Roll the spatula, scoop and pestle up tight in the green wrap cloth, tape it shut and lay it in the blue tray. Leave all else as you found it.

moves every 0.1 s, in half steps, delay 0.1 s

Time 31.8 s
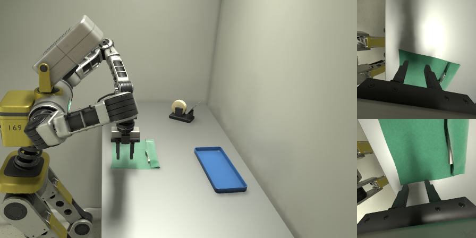C523 R457685565501600500599499516042e464602499 L448685618501600500599499516042e418604677

R439496489 L439496491e483490503
L480500496e496500501
R500500500
hold
hold
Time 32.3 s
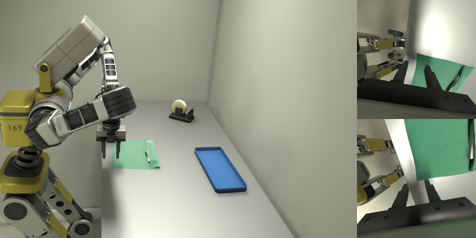C523 R446685563500600500599500516042e463599500 L437685616500600500599500516042e413602679

R506530501 L506530501
R510556502 L510558502e533534496
R508556501 L508556501e530542502
R504540503 L504538501e520536502
R506520501 L506520501
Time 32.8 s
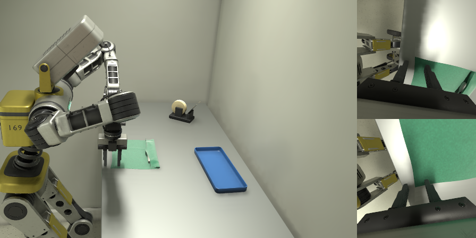C523 R447695563500600500599500517042e466603503 L438695616500600500599500516042e419607678

R512506500500500500489 L512506502500500500489
R516504503 L516506503
R516504503500500500485 L516506503500500502486
R516504501 L516506503
R514504501500500502492 L512506502500500500492
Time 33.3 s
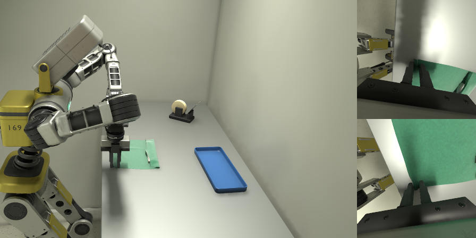C523 R451696564501600500599499517017e466605503 L442696617500600500599500516016e420610679

R510504502500500502492 L509506504502500500492
R506504501500500500495 L506506503502500502495
R506504501 L504504503
R506500501 L506502503
R508486500 L510486502
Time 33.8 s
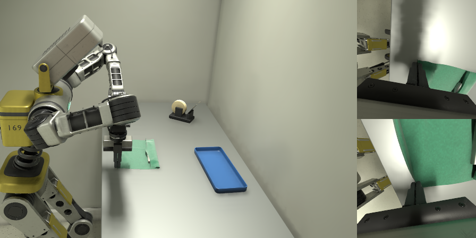C523 R453696564500600500599500517002e467605502 L444695617500600500599500516002e421610678

R512470500 L512472502
R508474501 L508476501
L502490500
hold
hold
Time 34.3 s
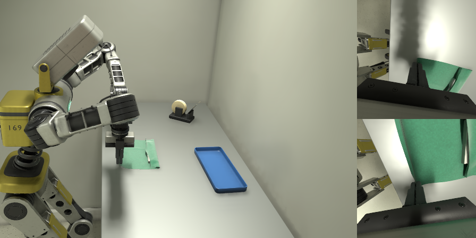C523 R454691564500600500599500517002e466604501 L446691618500600500599500516002e419608678

hold
R526470503 L525468507
R554438506 L553438512
R570432509 L569432513e496476491
R575442510 L575442514500500500500e507480483
R581450513 L581450515e516488481
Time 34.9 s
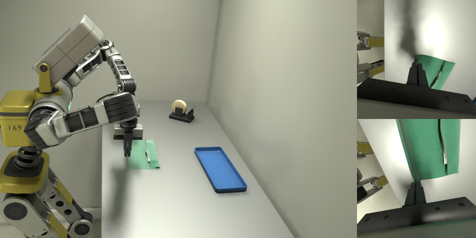C523 R466679566500600501599500517002e464602497 L457679620500600500599500516002e419604677

R585460514 L585460516500500498500e524494478
R591480515499500496500 L590480517501500494500e531500475
R595500516500500492500 L593500515501500492500
R591522515502500488500 L589520515504500489500
R583538511503500486500e513522527 L583536515503500486500
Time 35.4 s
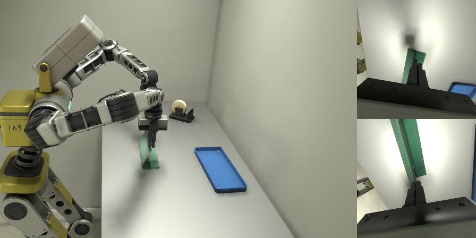C523 R488672570502600500599498517002e466604502 L479673624502600500599498516002e425604671

R571546511503500484500 L571546513503500486500
R559550511501500484500 L559552511503500486500
R546552506501500486500 L545552508503500486500
R538552505502500488500 L535552507502500488500
R532552504502500490500 L531552506502500488500
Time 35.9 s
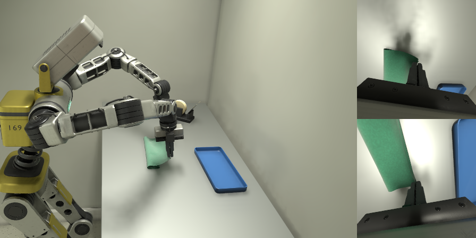C523 R506684573514599502598486517002e469611508 L497684627513599502598486516002e434612667

R528548505502500490500 L529548506502500488500
R520532504 L519530506
R512514502501500496516 L509514504501500496516
R516504501 L514504503
R526502505 L526502503e513504484
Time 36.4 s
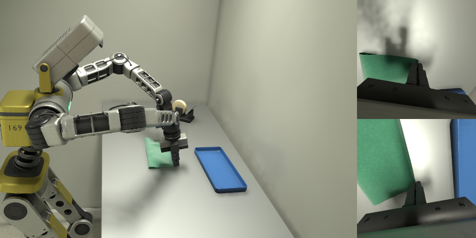C523 R513694574520598503596480517008e471616511 L504694628520598503597479516016e437617665

R529500507 L532500504e514504482
R528494505 L528494503
R512470502 L512470502
R490450498500500502540 L490452498500500502540
R457460492499500508540 L456460494499500508540
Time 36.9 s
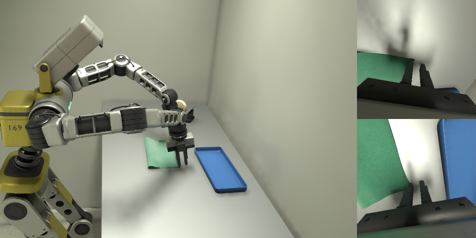C523 R519690575520598504596479517018e471616513 L510690629520598503596479516018e438615663

R427484486497500514532 L427482488497500514535
R413494486497500518500e491476472 L413492486497500518500
R411492485497500518500e490476476 L411494485496500520500
R412492483497502518500 L411494487496498520500
R417494485497502518500 L417494489499498518500e476484518
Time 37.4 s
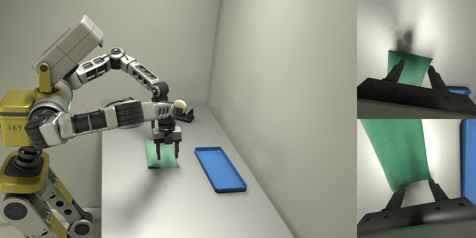C523 R500685572509600502598491517062e469611507 L491685626508600501598492516062e432612668

R449496490498500512500 L449496492
L482500497499500504500
hold
hold
R500524500 L502524500
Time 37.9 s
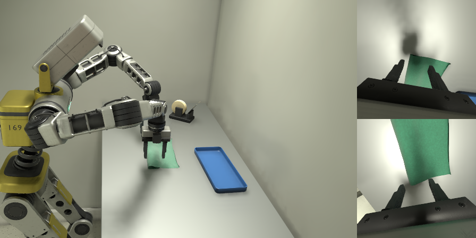C523 R489684569500600500599500517062e468609503 L480684624500600500599500517062e429610671

R500548500 L502548500
R502554500 L502554500
R502544500 L500544500
R500526500 L500526500
R500512500500500500470 L500510500500500500470
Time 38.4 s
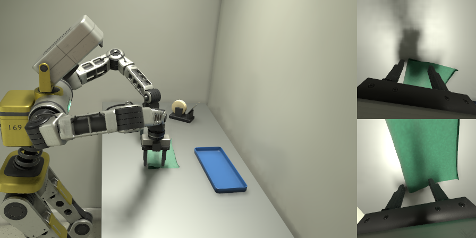C523 R489694569500600500599500517062e470614505 L480695624500600500599500517062e431614671

R498504500 L498504500
R498504498500500500490 L498504502500500502460
R498504498500500502490 L498504502500500502490
R500504498500500502490 L500504502500500500495
R500504498500500500490
